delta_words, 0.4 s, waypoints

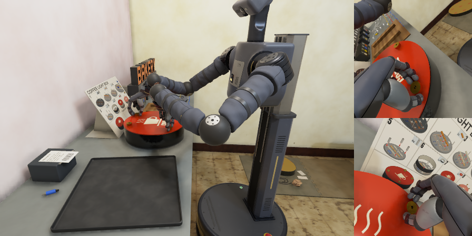R -230 406 1085, -1 100 1, -96 -2 28, 30, tips 15 24 124, 24 68 125, 6 68 125, -10 40 65, -21 39 59. L -37 404 899, 0 100 2, -21 2 -98, 29, tips 16 -24 125, 24 -68 125, 6 -69 125, -10 -41 64, -22 -40 57. Base. Camera 504, 0 37 93, 100 0 0

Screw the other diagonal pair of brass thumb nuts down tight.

R right 1 ccw 39 close 3t500499500i500496500m500497500r500500501l500500500 L right 0 ccw 39 close 10t499494500i500503500m500503500r500500502l501501502 B500500500
